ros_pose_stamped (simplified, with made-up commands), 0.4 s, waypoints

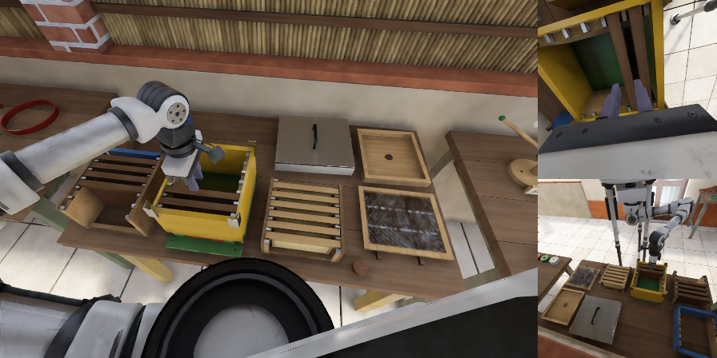R 613 68 228, 1 1 -100, -92 38 0, 25. Base. Head -15 54. Camera 240 -19 709, 56 -15 -81, -26 -97 0
pose: {position: {x: 0.6130, y: 0.0685, z: 0.2277}, orientation: {x: -0.556, y: 0.831, z: 0.000, w: 0.004}}
gripper: {position: 0.0245}
base: {forward: 0.0000, left: 0.0000, turn_left: 0.000}
head: {pan: -0.259, tilt: 0.951}

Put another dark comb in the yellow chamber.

pose: {position: {x: 0.6493, y: 0.1439, z: 0.2442}, orientation: {x: -0.557, y: 0.831, z: 0.001, w: 0.003}}
base: {forward: 0.0000, left: 0.0001, turn_left: 0.000}
